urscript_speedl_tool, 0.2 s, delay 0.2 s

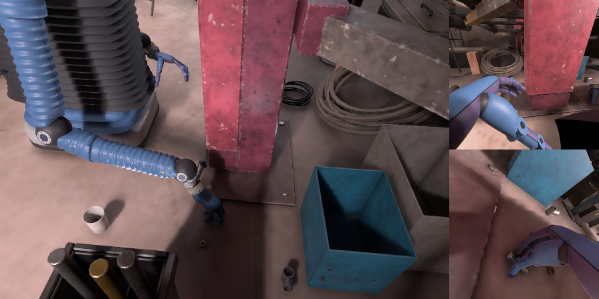R -51 997 618, -2 100 1, 82 2 -58, 30, tips 15 17 144, 23 62 141, 6 64 142, -10 65 137. L -245 745 1161, 21 69 -69, -98 16 -13, 116, tips 15 27 139, 23 -111 142, 6 -111 142, -11 -112 137. Camera 1011, 0 72 70, 100 0 0

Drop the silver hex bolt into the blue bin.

speedl(in_tool([0.001, -0.013, -0.013, 0.00, 0.00, 0.00]), a=5) # right
rq_move(210) # right
set_thumb([0.002, 0.037, 0.002]) # right
set_index([-0.005, -0.022, -0.008]) # right
set_middle([-0.001, -0.010, -0.003]) # right
set_ring([0.000, -0.012, 0.000]) # right
speedl(in_tool([0.000, 0.000, 0.000, 0.00, 0.00, 0.00]), a=5) # left
rq_move(0) # left
set_thumb([0.000, 0.000, 0.000]) # left
set_index([0.000, 0.000, 0.000]) # left
set_middle([0.000, 0.000, 0.000]) # left
set_ring([0.000, 0.000, 0.000]) # left
